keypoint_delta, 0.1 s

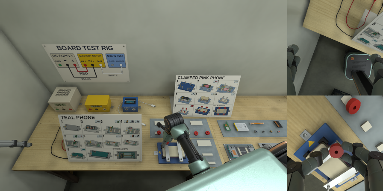R 137 773 310, 0 100 0, 63 0 78, 22, tips 0 -20 145, 12 20 146, -12 19 146. L -524 524 172, -6 98 17, 94 0 34, 126, tips 0 75 145, 12 -74 147, -12 -74 147. Base. Head -20 49. Camera 833, 0 76 65, 100 0 0

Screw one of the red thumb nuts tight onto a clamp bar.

R500500500522500495481499504t500500500i500500500m500499500 L500500500 B500500500 E501500
